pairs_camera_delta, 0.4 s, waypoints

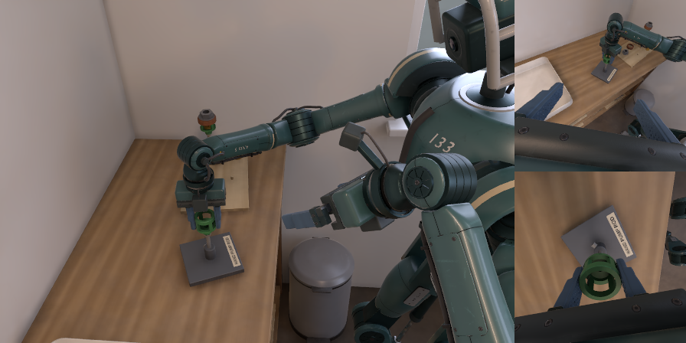R -125 126 1117, 4 79 61, 100 -5 0, 49. L 93 49 683, -52 18 84, 76 -35 55, 110. Base. Camera 905, -4 -79 -61

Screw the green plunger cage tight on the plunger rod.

R: position x=+1 y=-1 z=+0 rotation rx=+0.6 ry=+9.3 rz=+7.1 grip=+12 | L: position x=+1 y=+0 z=+0 | base forward=+0 left=+0 turn_left=+0.0
